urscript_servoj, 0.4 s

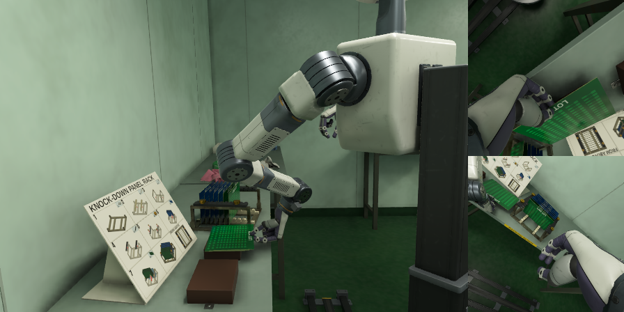R joints 70 79 -69 115 98 -58 -18, 480 -300 1174, 0 0 -100, 64 76 0, 11, tips 15 34 124, 23 60 125, 6 60 125, -10 40 66, -22 39 59. L joints 52 17 -108 89 27 -94 -37, 444 155 865, 60 75 -28, 17 22 96, 0, tips 15 -38 124, 24 -52 125, 6 -52 125, -10 -40 66, -21 -40 59. Torso joints 873. Base. Camera -451 847 1336, 81 -56 -16, -58 -82 -5
servoj([1.2243, 1.3796, -1.1965, 1.9997, 1.7143, -1.0071, -0.3134]) # right
rq_move(225) # right
set_thumb([0.015, 0.034, 0.124]) # right
set_index([0.023, 0.060, 0.125]) # right
set_middle([0.006, 0.060, 0.125]) # right
set_ring([-0.010, 0.040, 0.066]) # right
set_little([-0.022, 0.039, 0.059]) # right
servoj([0.9123, 0.2962, -1.8812, 1.5548, 0.4701, -1.6422, -0.6409]) # left
rq_move(255) # left
set_thumb([0.015, -0.038, 0.124]) # left
set_index([0.024, -0.052, 0.125]) # left
set_middle([0.006, -0.052, 0.125]) # left
set_ring([-0.010, -0.040, 0.066]) # left
set_little([-0.021, -0.040, 0.059]) # left
set_torso([0.873])
set_base([0.000, 0.000, 0.0000])

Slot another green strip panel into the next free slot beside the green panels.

servoj([1.2249, 1.3787, -1.1965, 2.0016, 1.7119, -1.0076, -0.3100]) # right
rq_move(224) # right
set_middle([0.006, 0.061, 0.125]) # right
set_ring([-0.010, 0.040, 0.065]) # right
set_little([-0.021, 0.039, 0.060]) # right
servoj([0.9510, 0.3735, -1.8226, 1.6589, 0.5517, -1.6093, -0.6904]) # left
set_thumb([0.017, -0.059, 0.115]) # left
set_index([0.021, -0.044, 0.121]) # left
set_middle([0.005, -0.042, 0.119]) # left
set_ring([-0.010, -0.040, 0.061]) # left
set_little([-0.020, -0.040, 0.056]) # left
